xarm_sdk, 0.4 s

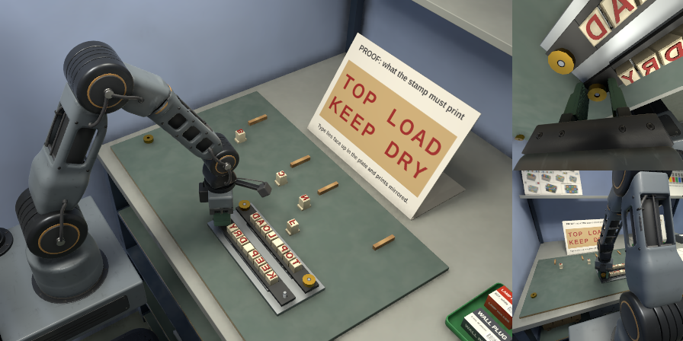R 417 -21 53, 0 1 -100, -48 -88 -1, 34. Base. Camera -12 -851 1070, 39 62 -69, 84 -54 0
arm.set_servo_cartesian([417.2, -21.1, 53.4, -179.6, 0.1, -28.9])
arm.set_gripper_position(309)
base.move(0.0, 0.0, 0.0)

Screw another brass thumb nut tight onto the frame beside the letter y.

arm.set_servo_cartesian([416.8, -21.3, 54.2, -179.7, -0.4, 19.0])
